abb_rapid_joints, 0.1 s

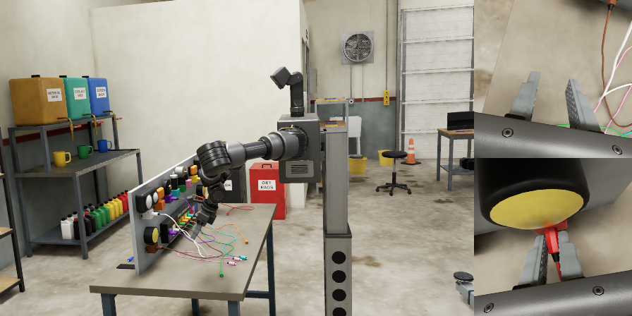R joints 48 59 -67 70 -32 -16 -93, 629 -554 894, 59 -3 -81, -6 -100 0, 15. L joints 94 51 -123 129 -53 -45 -22, 479 317 984, 50 0 -87, 0 -100 0, 33. Torso joints 857. Base. Camera 25 1906 1584, 16 -97 -17, -99 -15 -5
T_ROB_R: MoveAbsJ [48.4,59.2,-67.1,70.2,-32.2,-15.6,-92.5], vmax, fine, tool0;
T_ROB_R: g_MoveTo 14.5;
T_ROB_L: MoveAbsJ [93.5,50.9,-122.6,128.7,-53.2,-44.8,-22.3], vmax, fine, tool0;
T_ROB_L: g_MoveTo 32.6;
Set_torso [856.8];
Set_base [0.0,0.0,0.0];

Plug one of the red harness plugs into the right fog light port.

T_ROB_R: g_MoveTo 26.5;
Set_base [0.1,0.0,0.0];
